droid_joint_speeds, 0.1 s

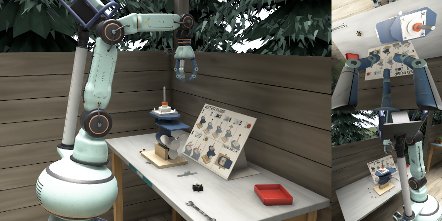R joints 3 -6 83 -2 91 -48, 383 -31 1150, 0 -4 -100, 72 69 -3, 37, tips 0 -26 147, 23 13 146, -23 13 147. Torso joints 141. Base. Camera -430 -1376 1313, 46 87 -20, 88 -47 0

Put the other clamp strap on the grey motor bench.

[-0.90, -0.07, -0.05, -0.28, 0.18, 1.61, 0.74, 0.000, 0.000, 0.000, 0.000, 0.000, 0.000, 0.000, 0.000, 0.000, 0.000, 0.000, 0.000, 0.00]
